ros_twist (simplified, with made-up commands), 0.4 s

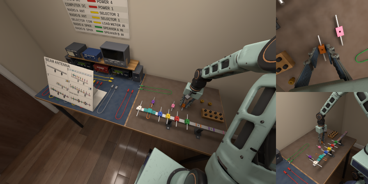R 501 110 35, 0 -1 -100, -5 100 -1, 30. Head 33 52. Camera -17 176 675, 52 34 -78, 55 -84 0

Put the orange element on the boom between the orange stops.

twist: {linear: {x: -0.001, y: -0.001, z: -0.003}, angular: {x: 0.00, y: 0.00, z: 0.00}}
gripper: {position: 0.011}
head: {pan: 0.00, tilt: 0.00}
